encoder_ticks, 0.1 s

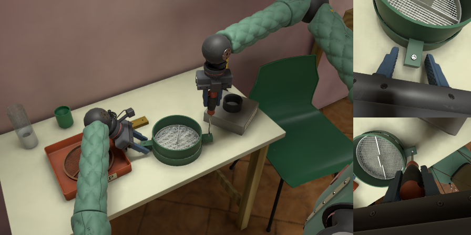R joints 109 44 -93 123 107 -90 128, 603 -103 201, 0 1 -100, -75 -66 -1, 33. L joints 72 35 -71 87 119 -92 -82, 775 69 28, -50 -50 -71, -71 70 0, 50. Torso joints 513. Camera 190 665 940, 43 -59 -68, -81 -59 -1
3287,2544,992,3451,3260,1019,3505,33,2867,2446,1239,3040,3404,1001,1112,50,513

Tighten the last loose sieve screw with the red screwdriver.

3287,2544,991,3450,3260,1019,3505,0,2866,2446,1239,3040,3405,1002,1113,50,513
